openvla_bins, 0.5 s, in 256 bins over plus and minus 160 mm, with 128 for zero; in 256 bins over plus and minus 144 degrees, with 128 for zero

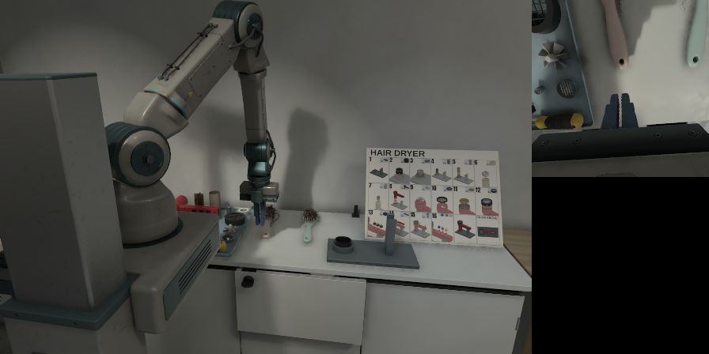R -17 134 1141, 2 95 32, 98 4 -19, 4. Base. Camera 557, -2 -95 -31

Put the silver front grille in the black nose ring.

59 145 150 128 128 128 16 128 128 128
